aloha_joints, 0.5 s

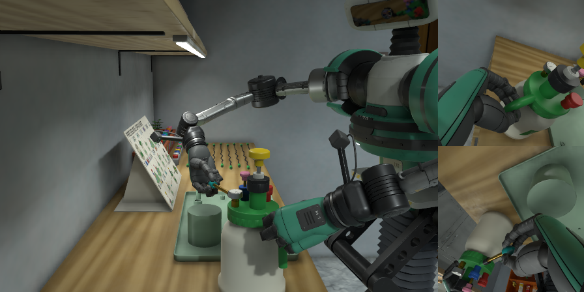R joints 86 49 -97 85 138 -66 91, 474 -69 190, -30 95 -5, 1 -5 -100, 6, tips 15 37 124, 25 58 125, 6 58 124, -10 43 56, -22 42 51. L joints 10 102 -36 131 142 -6 9, 389 198 179, -2 -82 -57, -98 -10 17, 11, tips 15 -33 124, 24 -59 125, 5 -58 125, -10 -43 57, -22 -42 52. Torso joints 284. Base. Camera 622 859 474, -17 -96 -20, -98 17 1
[0.173, 1.785, -0.632, 2.282, 2.472, -0.107, 0.153, 0.11, 0.015, -0.033, 0.124, 0.024, -0.059, 0.125, 0.005, -0.058, 0.125, -0.010, -0.043, 0.057, -0.022, -0.042, 0.052, 1.502, 0.853, -1.698, 1.484, 2.401, -1.151, 1.593, 0.06, 0.015, 0.037, 0.124, 0.025, 0.058, 0.125, 0.006, 0.058, 0.124, -0.010, 0.043, 0.056, -0.022, 0.042, 0.051, 0.284, 0.000, 0.000, 0.000]

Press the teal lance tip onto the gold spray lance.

[0.069, 1.793, -0.527, 2.287, 2.442, -0.086, 0.200, 0.00, 0.020, -0.063, 0.111, 0.022, -0.046, 0.120, 0.005, -0.046, 0.119, -0.010, -0.044, 0.056, -0.022, -0.042, 0.052, 1.500, 0.838, -1.698, 1.512, 2.388, -1.120, 1.624, 0.00, 0.018, 0.063, 0.112, 0.021, 0.044, 0.119, 0.005, 0.045, 0.118, -0.011, 0.042, 0.057, -0.021, 0.041, 0.052, 0.284, 0.000, 0.000, 0.000]
